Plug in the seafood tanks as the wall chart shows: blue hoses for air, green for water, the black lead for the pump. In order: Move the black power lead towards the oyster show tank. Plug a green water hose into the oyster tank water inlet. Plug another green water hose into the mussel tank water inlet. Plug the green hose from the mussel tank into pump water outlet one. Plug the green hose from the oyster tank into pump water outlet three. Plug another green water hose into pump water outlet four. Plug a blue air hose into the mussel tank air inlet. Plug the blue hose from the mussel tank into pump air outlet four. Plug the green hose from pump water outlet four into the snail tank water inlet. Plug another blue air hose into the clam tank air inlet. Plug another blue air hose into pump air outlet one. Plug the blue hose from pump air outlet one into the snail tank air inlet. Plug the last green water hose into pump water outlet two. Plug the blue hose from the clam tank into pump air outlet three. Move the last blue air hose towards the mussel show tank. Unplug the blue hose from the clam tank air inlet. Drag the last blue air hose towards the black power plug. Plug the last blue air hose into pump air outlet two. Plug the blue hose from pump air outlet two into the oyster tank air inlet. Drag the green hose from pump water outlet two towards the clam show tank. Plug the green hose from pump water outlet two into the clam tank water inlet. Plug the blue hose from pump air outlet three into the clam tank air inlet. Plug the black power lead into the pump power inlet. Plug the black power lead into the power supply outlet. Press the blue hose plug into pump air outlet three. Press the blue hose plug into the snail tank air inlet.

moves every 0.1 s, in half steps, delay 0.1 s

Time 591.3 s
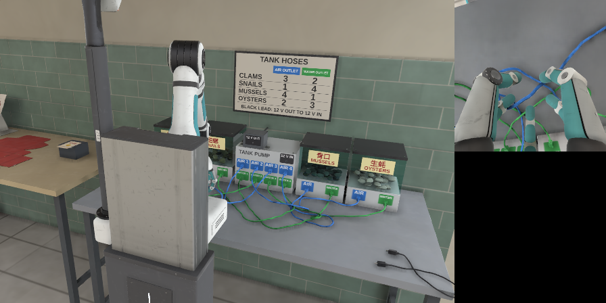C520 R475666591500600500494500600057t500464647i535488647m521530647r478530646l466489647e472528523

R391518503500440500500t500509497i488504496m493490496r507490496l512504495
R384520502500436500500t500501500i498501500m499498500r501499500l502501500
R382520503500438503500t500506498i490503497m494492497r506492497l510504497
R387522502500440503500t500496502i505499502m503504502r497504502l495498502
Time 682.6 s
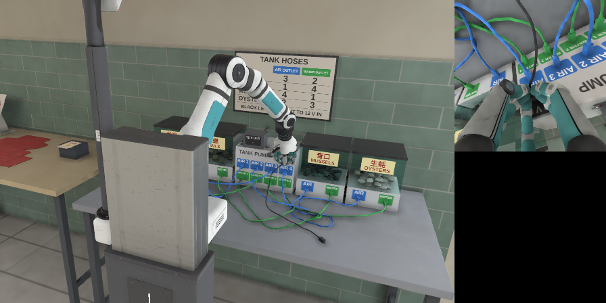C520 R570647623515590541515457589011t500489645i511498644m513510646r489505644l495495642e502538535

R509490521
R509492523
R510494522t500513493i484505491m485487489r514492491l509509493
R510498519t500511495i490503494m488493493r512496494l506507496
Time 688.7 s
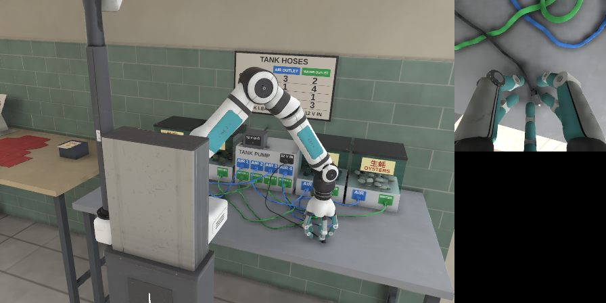C520 R590685536500600500564500423043t500470646i528491646m517523646r483524646l472491646e524546518

R498508499501500498500t500505499i493502498m496494498r504494498l506502498
Rt500498501i504499502m502504502r498504502l496499502
hold
Rt500499502i502500502m502503502r499502502l498499502
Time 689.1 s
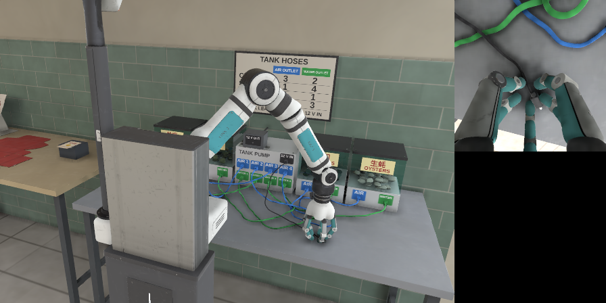C520 R590687536501600500564500423036t500473645i524492646m515521645r485520646l475492645e526547518

Rt500503501i496501501r502497501l503501501
Rt500507500i492502500r505494500l507502500
Rt500510500i490503500r506491500l510503500
Rt500511500i489504500r507491500l511503500
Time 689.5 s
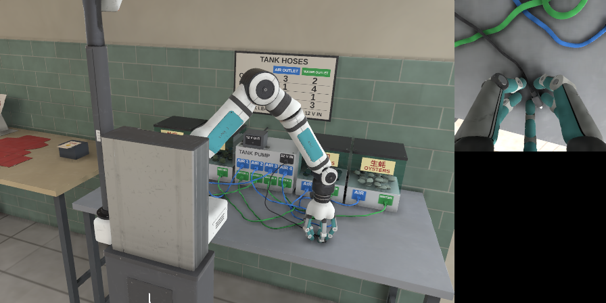C520 R590687536501600500564500423035t500475647i522493647m517523647r486519647l477493647e526547518

Rt500506500i495502500r503496500l505501500
Rt500505500i495502500r503496500l505502500
Rt500504498i494502497m496495498r504495497l505502498
Rt500510495i485505492m490487494r509488492l513504493
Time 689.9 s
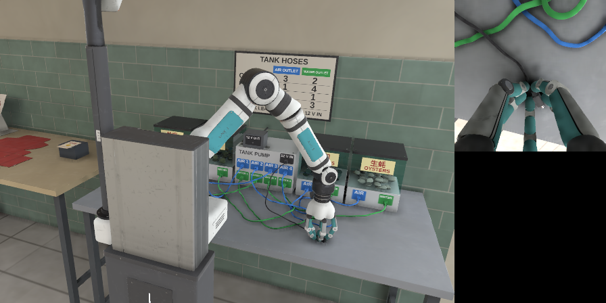C520 R590687536501600500564500423024t500484647i514496648m517523647r490512647l486495647e526547518

Rt500516490i478507485m485480488r514482485l520506486
Rt500516491i477506485m486482488r515482485l518507487
Ri479505486
Rm489490492
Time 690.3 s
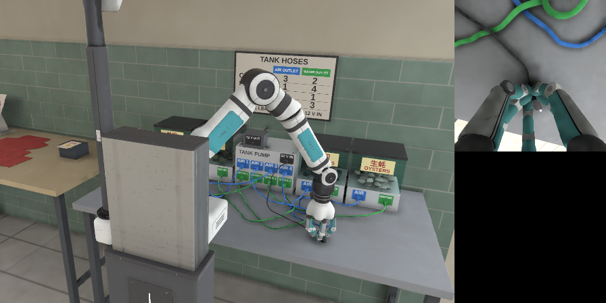C520 R590687536501600500564500423012t500489645i510499645m513511643r489508646l496498641e526547518

Rt500511493i482504488m492494495r516485487l510503493
Rt500507496i487502493m495498498r512490492l505501497
Rt500504497i491501495m497501500r510492494l502500499
Rt500499499i497499497m499504501r506498496l496498501
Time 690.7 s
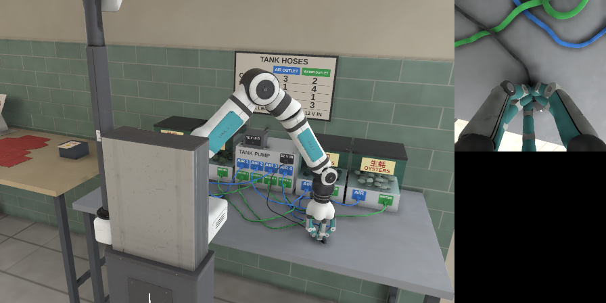C520 R590687536501600500564500423010t500489645i510499645m511510642r489508646l496499641e526547518

R498498499t500489501i509495500m503509503r498508499l484495504
Rt500482501i517492501m506513504r493515500l476493505
Rt500482502i517491502m505513504r493516502l478493506
Rt500489501i513494502m504509503r495513502
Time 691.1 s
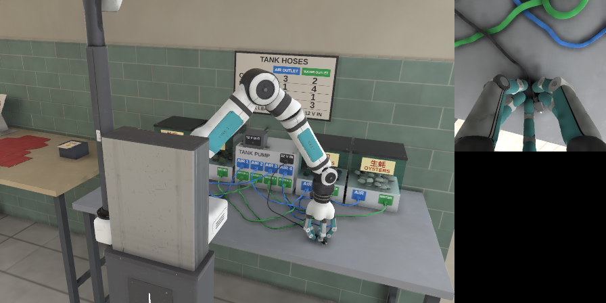C520 R590687536501600500564500423026t500479646i517496645m515517645r487514645l484495644e526547518

Rt500496501i506498501m502504501r498506501
Rm501501500l496499500
Rt500501500l497499500
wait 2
R501500496500508500500l501500500
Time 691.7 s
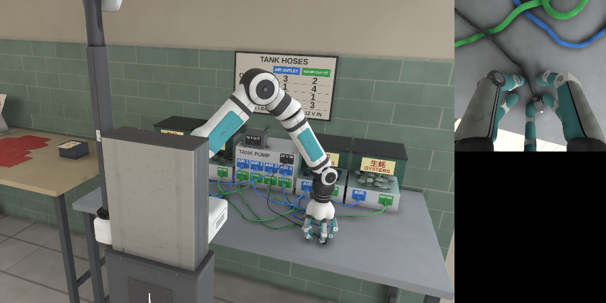C520 R590687536501600500564500423046t500469647i529490647m518525647r482525647l470490647e526547518

R505498491500514500500i499500500
R506500490500510500500
R505500491
R501500493r500499500
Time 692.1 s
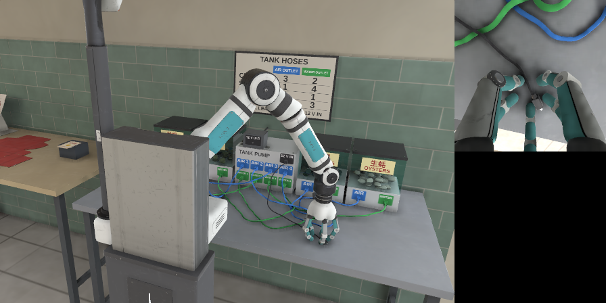C520 R591687535501600500559500419045t500470647i529490647m518525647r482525647l471490646e526547517

hold
R498500499i501501500
Rt500502500i498501500m499498500r501499500l501501500
Rt500506500i495502500m497495500r503496500l505502500
Rt500509500i491503500m495493500r505493500l508503500
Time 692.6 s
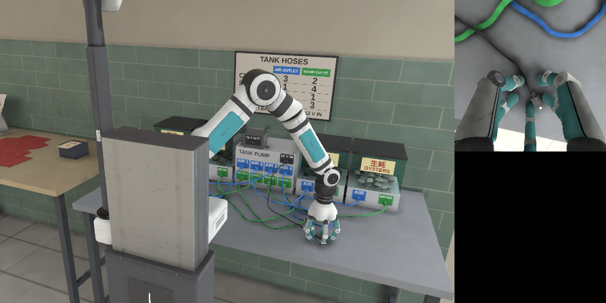C520 R591687534501600500559500419045t500470647i529491647m518525647r482524647l471490646e526547517

Rt500510500i489503500m494491500r506491500l510503500
Rt500511500i489504500m493491500r507491500l511503500
Rt500506500i494502500m499500500r507491500l510503500
Rt500506499i494502499m500502499r505495499l505502500
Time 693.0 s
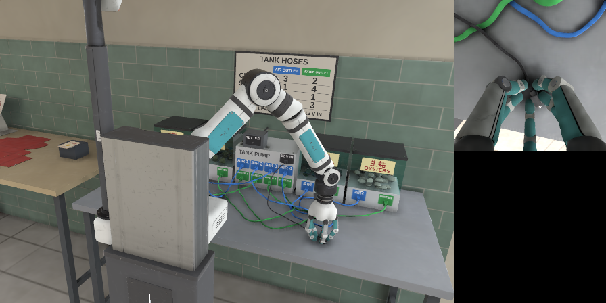C520 R591687534501600500559500419025t500481647i518494647m514517648r486516648l481494647e526547517

Rt500503499i497501499m495496498r504497498l502501499
Rt500508496i489504494m489487494r508492494l508503495
Rt500513492i481506488m484481488r513485488l516505489
Rt500516490i477507484m482478484r517482484l519506486
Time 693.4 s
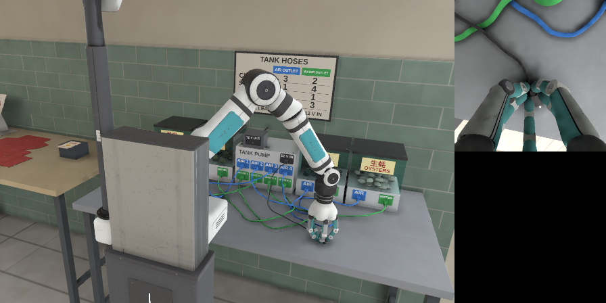C520 R591687534501600500559500419019t500486647i514495647m513516648r488512647l488496646e526547517

Ri480506486m484481485l515505489
Rt500508496i487503493m488489492r513491492l507502496
hold
Rt500508495i486504492m487489491r514490491l508503495
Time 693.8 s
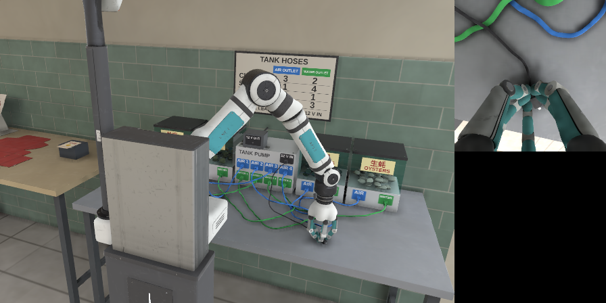C520 R591687534501600500559500419012t500489645i510497645m512510646r487508645l493498642e527547517

Rt500508495i487504492m488489491r514491491l508503495
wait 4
Rt500509495i486504491r514490491l509503495
hold
R498494499i487504492l508503495
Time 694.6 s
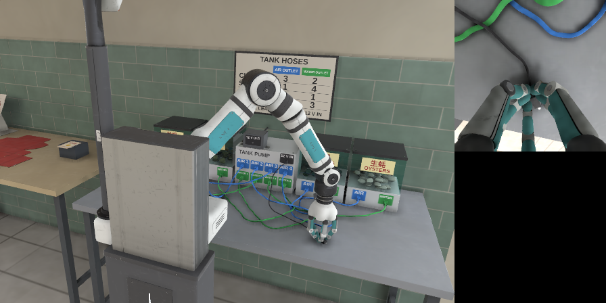C520 R591687534501600500559500419012t500489645i510497645m512511646r487508646l493498642e526547517

R498486499i486504491m487488490l509503494
R496472502500496500500i487504492m488489491l508503495
R489450507500488500500
R477428518500474500500
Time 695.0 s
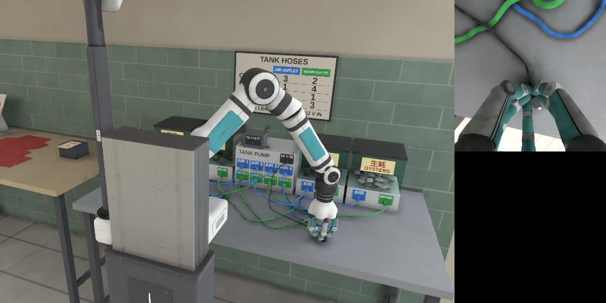C520 R591684534501600500560500420012t500489645i510497645m512511646r487508646l493498643e525546516

R464414530500458500500
R450412541500448500500i486504491m487488490r515489490l509503494
R435416553500442500500t500511493i484505489m486486488r516488488l511504492
R426424561500438500500t500512492i482505487m484485487r517486487l513504491
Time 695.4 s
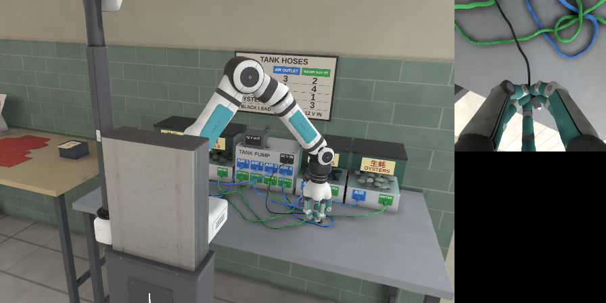C520 R584667540501600500580499440012t500489645i510497645m512511646r487508646l493498643e511537516

R420430564499436502500t500513492i481506487m484484486r518485486l514504490
R418432564500438500500
R419432565503438500500
R421436567506438500500
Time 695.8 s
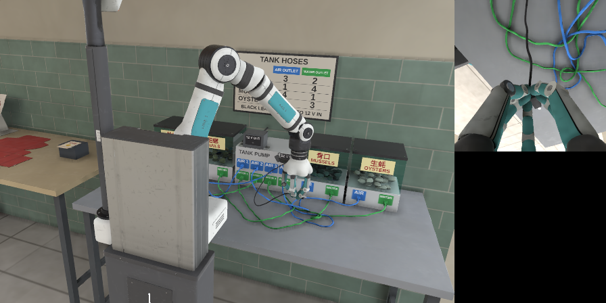C520 R567651555502600500599498483011t500489645i510498645m512510646r487508646l494498642e493529515

R424446572508440496500
R430456580509440495500i481505487
R437466588509440495500
R441474592509442492500
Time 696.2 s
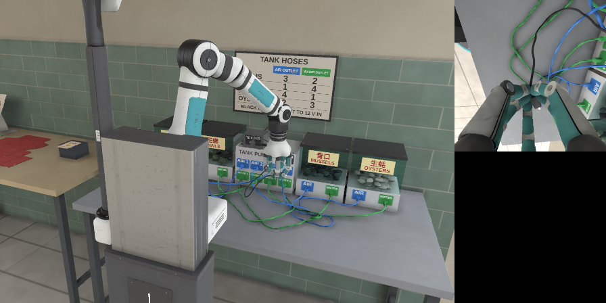C520 R551639571504600506595494530011t500489645i510498645m512510646r487508646l494498642e480526510

R444478594511442491500
R445478597511442491500
R445478597509444489500l512504492
R446478596509444486500
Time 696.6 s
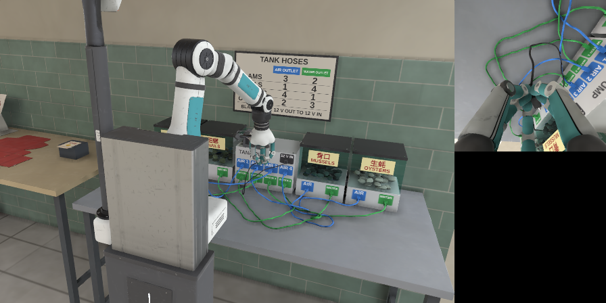C520 R538634592507599515572485567011t500489645i510498645m512510646r488508645l495498641e478526511

R447480594507444485500
R455488588507448485500
R471504575507456488500
R488518558506466490500
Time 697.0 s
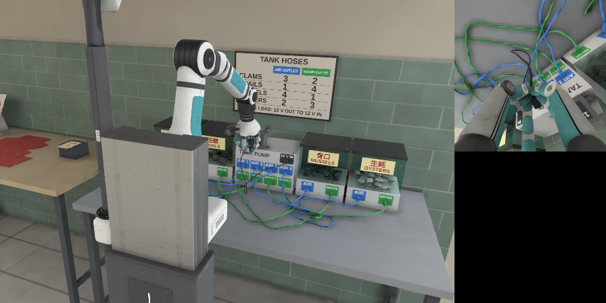C520 R527630613510597522537475590011t500489645i510498645m512510646r488508646l495498641e478527517

R504528545506476492500
R510530532504488495500
R510524519504496498500t500511493i483504489m485486488r516488488l509503494
R507514511t500510494i485504491m486488490r514490490l508503495
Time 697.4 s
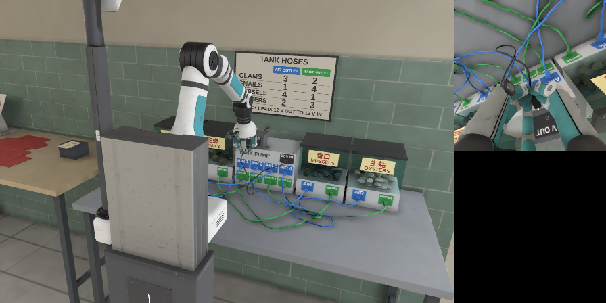C520 R526635624511596527518471594011t500489645i510498645m512510646r488508646l495498641e481529525

Rt500509495i487503492m487489491r513491492l506502497
hold
Rr514491491
hold
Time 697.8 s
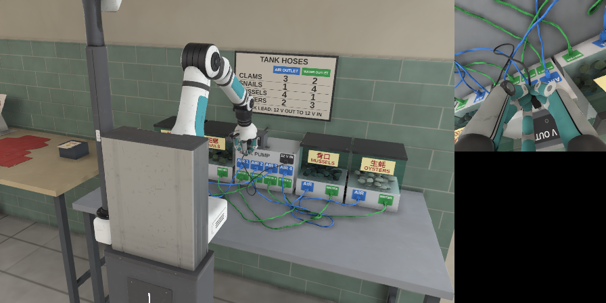C520 R527637626511595529517470594012t500488646i510497645m512511646r487508646l495498642e482529527

Rr514490491
hold
R503498497
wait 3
R508488515
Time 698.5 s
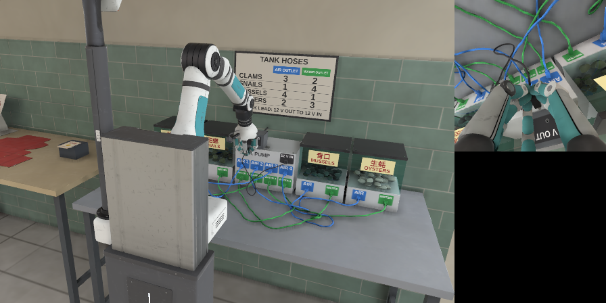C520 R527637626511595529517470594012t500488646i510497645m512511646r487508646l495498642e482529526

R517478533499500502500
R517484535
R514492530
R509496521
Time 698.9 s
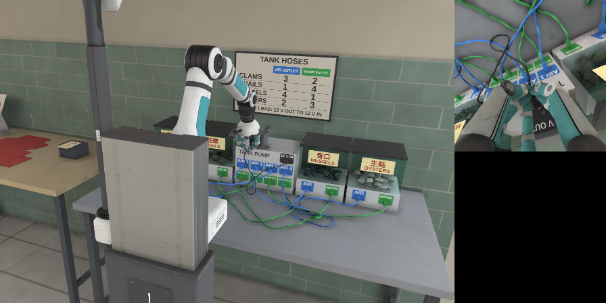C520 R530635632511596528517471594012t500488646i510497645m512511646r487508646l495498642e484531531

R507498514
hold
hold
hold
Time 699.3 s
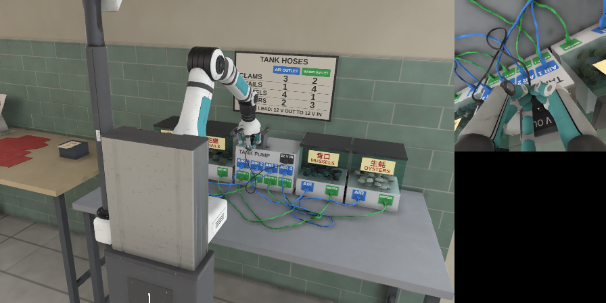C520 R531635635511595528517471594012t500488646i510497645m512511646r487508646l495498642e485532534

R502500501
R505502507
R505502509
R504500508
R502498504
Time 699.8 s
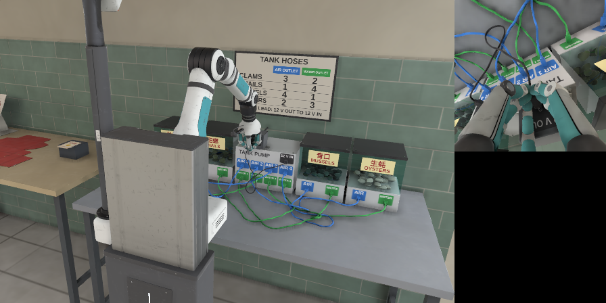C520 R532635637511595528517471594012t500488646i510497645m512511646r487508646l495498642e486533535

R503496503t500511494i485504491m486488490r514490490l508503495
R503492500501500498500t500512492i483505489m485486488r516488488l509504493
R501488498504500498500t500514491i481506487m484484486r517487487l511505492
R500484500t500515491i480506486m483484486r518486486l512505491
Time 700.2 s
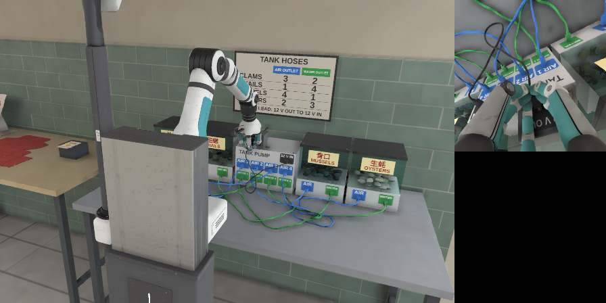C520 R532635637511595528517471594012t500488646i510497645m512510646r488507646l495498642e486533536

R502482501504500498500
R503480503507500498500
R502478504507500498500
R505482507508500496500
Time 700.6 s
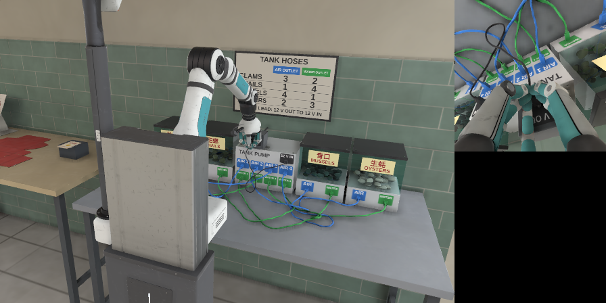C520 R532633637512595530517469593011t500489646i510497645m512509646r488507646l495498642e485533534

R505488509508500496500
R504490508507500498500
hold
R503494505504500498500
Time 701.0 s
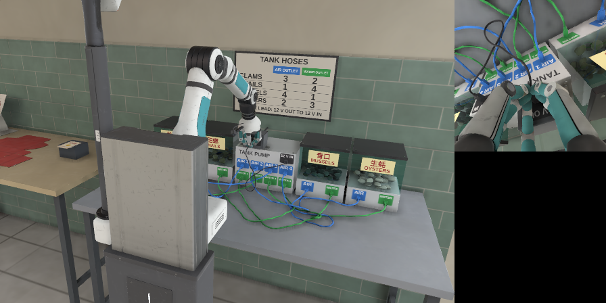C520 R532632638513594533517466592011t500489646i510498645m513509646r488507645l495497642e485532533

hold
hold
R505492507510500498500
R506490508515500494500
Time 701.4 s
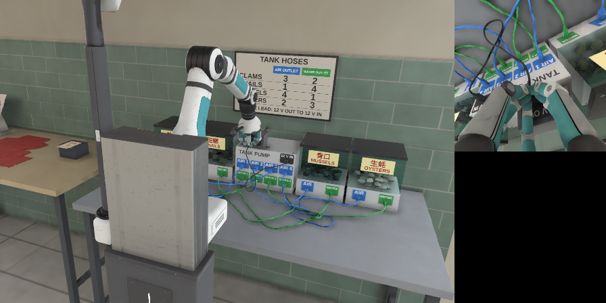C520 R532632638513593533517465592010t500489645i510497645m512509646r488506645l495497642e484532533

R507490511515500494500
R506492515514500496500m483485486l513506491
R507492519511500496500
R510492522
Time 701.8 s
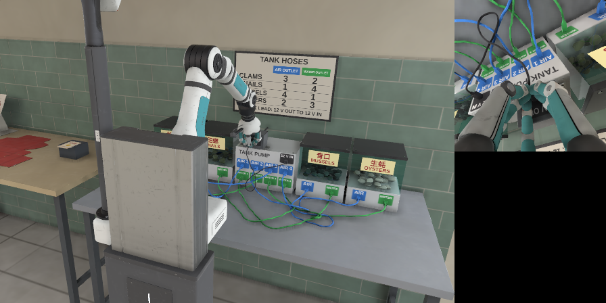C520 R532631639516590541515457589010t500489646i510496645m512508646r488506645l495496642e484531530

hold
hold
R503496505i481507487m485486487r516488487
R500496497t500506495i490505492m491493492r511495492l504504495
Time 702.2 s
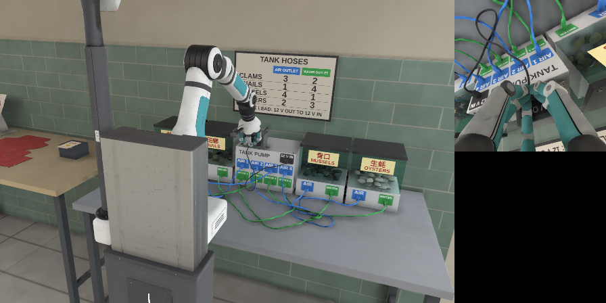C520 R532631639516590541515457589010t500489646i509496645m512507646r488505645l495496642e484531531

R500496494t500490499i509498499m501507498r500509499l486498502
R499496492t500478501i521494502m509517501r493520501l474494504
R496494486t500477502i524493503m510519502r490519502l473493506
R494492479500500500500t500482501i517495502m507516502r493515502
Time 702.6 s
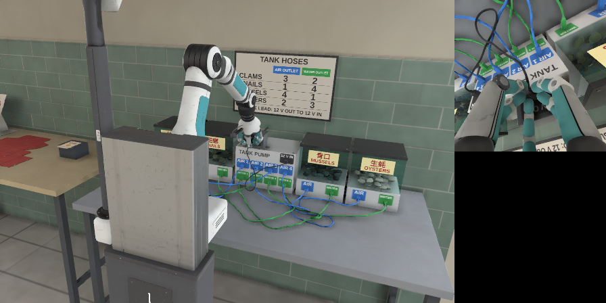C520 R532631638516589542515455588032t500474646i521493645m516517645r485517645l480493645e483530529

R494484479496500502500t500495501i507498501m502507501r496510502
R494478482489500504500r499504500
R491468482485500506500t500502500r500501500
R490458481481500507500r500499500
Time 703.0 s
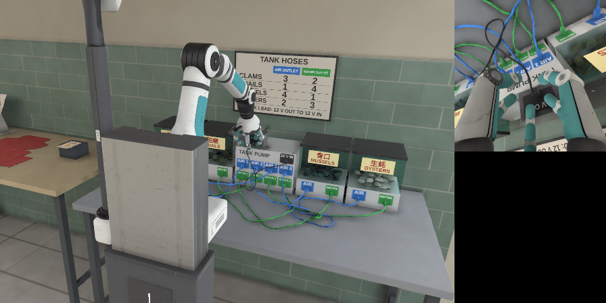C520 R530627634515591538516460590053t500465647i532489647m520528647r480528647l468490647e482529526

R490460484481500507500
R491470489485500506500
R494484495492500504500
hold
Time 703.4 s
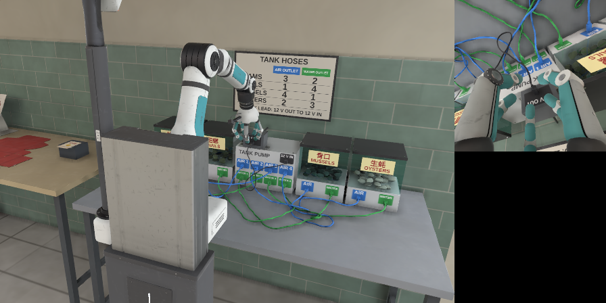C520 R528620631510596526517472594052t500466646i532489647m520528647r480528647l467490647e481529526

hold
R512502495t500501500i498501500m499498500r501499500l502501500
R526508491503498497500t500505500i495502500m497495500r503496500l506502500
R547516487505496497500i495502500m497495500r503496500
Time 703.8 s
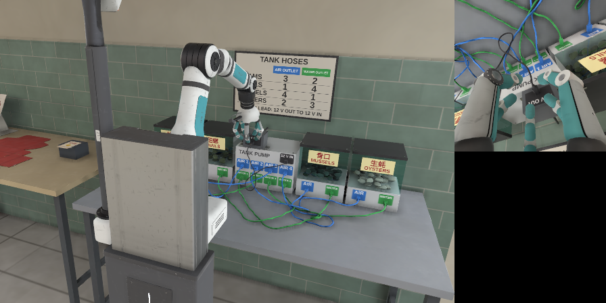C520 R530621631510596526517472595051t500466646i531490647m520527647r480527647l468490647e482529526

R563522485508494496500t500505500r503496500
R572526482508494496500t500504499i493502498m496495498r504495498l506502498
R574526481508494494500t500501500i499500500m499500500r501499500l501500500
R563530485508496494500
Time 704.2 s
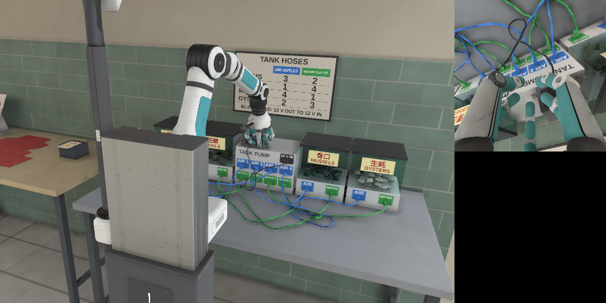C520 R543626628512594532512467594038t500472646i525492646m516521646r484522646l475492646e485530527

R549538489507496495500
R532548496507496495500
R518554500505496494500l499500500
R512554502504496495500
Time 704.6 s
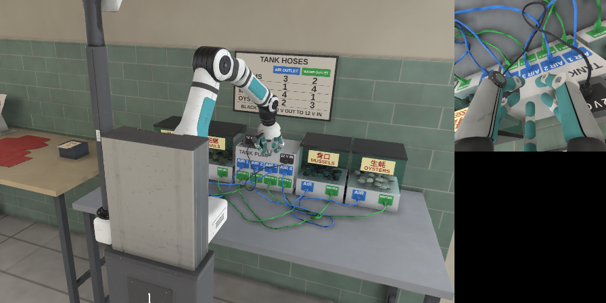C520 R553636627514592537508462592040t500472646i526491647m516523647r484522647l474492647e490532529

R510548501
R508536499
R504522498
R501508498
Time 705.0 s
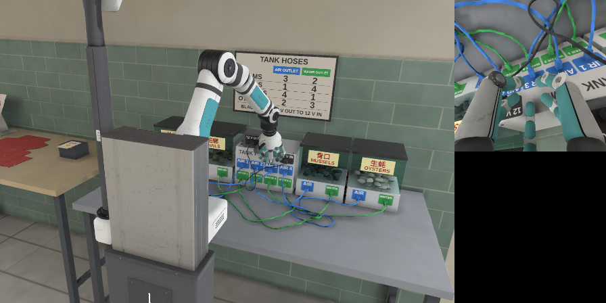C520 R555645627515591538506461592040t500472646i526491647m516523647r484522647l473492647e494534533

hold
hold
R500504500t500501500i499500500m499499500r501499500l501500500
R500512503503500500500t500502499i496502498m497496498r502497498l505501498
R500520503506500500500t500507497i489504495m493490495r507491495l512504495
